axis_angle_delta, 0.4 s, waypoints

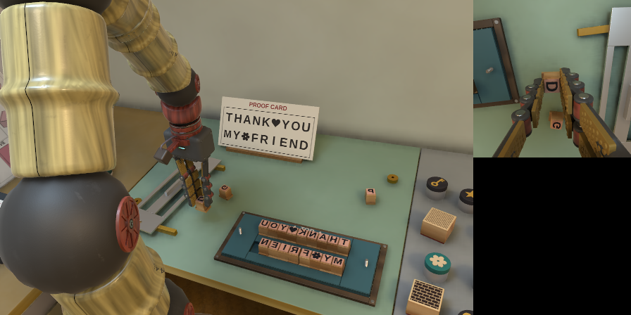R 437 17 84, 0 0 -100, 41 91 0, 21. Base. Camera -248 -199 675, 81 14 -57, 10 -99 -11

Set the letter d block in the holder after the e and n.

position: -4.5 -5.5 1.0; rotation: 0.00 0.01 1.00 45.4; gripper: 1.9
base: 0.0 0.0 0.0
